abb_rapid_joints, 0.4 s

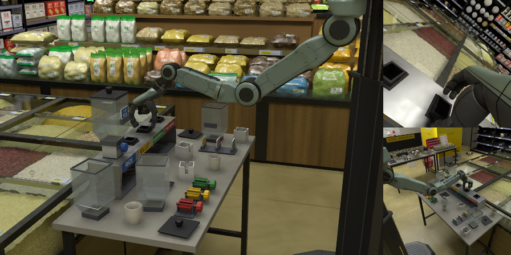R joints 40 46 60 4 -69 -7, 699 -468 889, 0 0 -100, 84 -54 0, 59, tips 20 17 148, 31 95 150, 9 95 149, -14 48 80. Torso joints 603. Base. Camera 1031 1436 1512, -26 -91 -32, -96 28 -1
MoveAbsJ [39.5,45.8,60.0,4.3,-69.3,-6.8], vmax, fine, tool0;
g_MoveTo 59.0;
Set_thumb [19.6,16.7,148.5];
Set_index [30.7,94.8,149.8];
Set_middle [8.5,94.8,149.4];
Set_ring [-13.8,48.5,79.8];
Set_torso [603.5];
Set_base [0.0,0.0,0.0];

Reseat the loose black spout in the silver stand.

MoveAbsJ [39.6,45.5,58.6,4.3,-67.5,-7.0], vmax, fine, tool0;
g_MoveTo 46.2;
Set_thumb [19.7,22.4,148.5];
Set_index [30.7,87.0,149.9];
Set_middle [8.5,87.2,149.7];
Set_ring [-13.8,48.2,79.4];
